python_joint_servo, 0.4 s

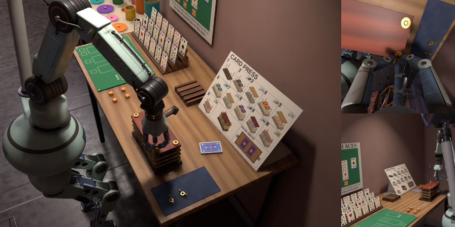R joints 57 16 104 11 55 44, 246 -386 162, 1 1 -100, -31 -95 -1, 12, tips 0 -17 147, 13 6 146, -9 6 146. Torso joints 228. Base. Camera -50 -1092 1079, 32 63 -71, 89 -45 0
arm.servo_j([1.003, 0.286, 1.810, 0.189, 0.963, 0.776])
arm.gripper.move(0.012)
arm.move_thumb(0.000, -0.017, 0.147)
arm.move_index(0.013, 0.006, 0.146)
arm.move_middle(-0.009, 0.006, 0.146)
torso.move(0.228)
base.move(0.000, 0.000, 0.000)

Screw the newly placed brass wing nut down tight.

arm.servo_j([0.999, 0.280, 1.800, 0.175, 0.980, 0.100])
arm.gripper.move(0.035)
arm.move_thumb(0.000, -0.026, 0.147)
arm.move_index(0.022, 0.012, 0.146)
arm.move_middle(-0.021, 0.013, 0.146)
